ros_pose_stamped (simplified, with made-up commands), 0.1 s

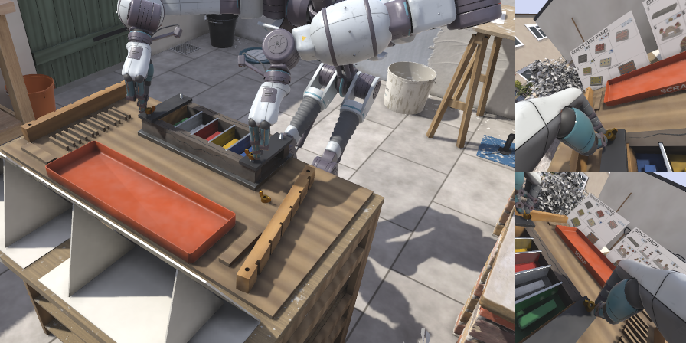R 800 -202 934, 7 3 -100, 90 43 8, 0, tips 21 50 154, 25 68 156, 9 55 79. L 783 198 937, 8 3 -100, -90 -43 -8, 0, tips 22 -48 153, 25 -66 155, 9 -55 79. Base. Camera 1564 713 1571, -67 -44 -60, -58 81 4
right_pose: {position: {x: 0.7999, y: -0.2020, z: 0.9343}, orientation: {x: 0.533, y: 0.845, z: 0.032, w: 0.023}}
right_gripper: {position: 0.0000}
right_thumb: {thumb_x: 0.0209, thumb_y: 0.0497, thumb_z: 0.1536}
right_index: {index_x: 0.0252, index_y: 0.0679, index_z: 0.1560}
right_middle: {middle_x: 0.0086, middle_y: 0.0553, middle_z: 0.0791}
left_pose: {position: {x: 0.7833, y: 0.1977, z: 0.9368}, orientation: {x: -0.845, y: 0.533, z: -0.025, w: 0.032}}
left_gripper: {position: 0.0000}
left_thumb: {thumb_x: 0.0215, thumb_y: -0.0476, thumb_z: 0.1530}
left_index: {index_x: 0.0248, index_y: -0.0660, index_z: 0.1553}
left_middle: {middle_x: 0.0087, middle_y: -0.0549, middle_z: 0.0793}
base: {forward: 0.0000, left: 0.0000, turn_left: 0.000}

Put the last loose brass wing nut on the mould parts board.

right_pose: {position: {x: 0.8010, y: -0.2001, z: 0.9426}, orientation: {x: 0.484, y: 0.874, z: 0.037, w: 0.019}}
right_thumb: {thumb_x: 0.0233, thumb_y: 0.0655, thumb_z: 0.1481}
right_index: {index_x: 0.0276, index_y: 0.0516, index_z: 0.1502}
right_middle: {middle_x: 0.0086, middle_y: 0.0549, middle_z: 0.0794}
left_pose: {position: {x: 0.7825, y: 0.1973, z: 0.9472}, orientation: {x: -0.873, y: 0.486, z: -0.020, w: 0.036}}
left_thumb: {thumb_x: 0.0230, thumb_y: -0.0611, thumb_z: 0.1483}
left_index: {index_x: 0.0268, index_y: -0.0519, index_z: 0.1502}
left_middle: {middle_x: 0.0087, middle_y: -0.0549, middle_z: 0.0792}
